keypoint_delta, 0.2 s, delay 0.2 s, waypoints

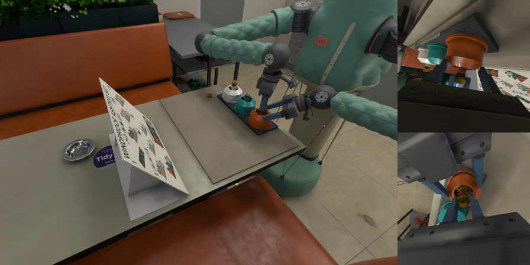R 279 486 700, 0 100 0, -48 0 -88, 27. L 300 513 690, -77 56 32, -38 1 -93, 73. Base. Camera 1351, 1 68 74, 100 -1 0

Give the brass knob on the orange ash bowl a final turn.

R500502500503500506497500496 L497506501504502503500503495 B500500500
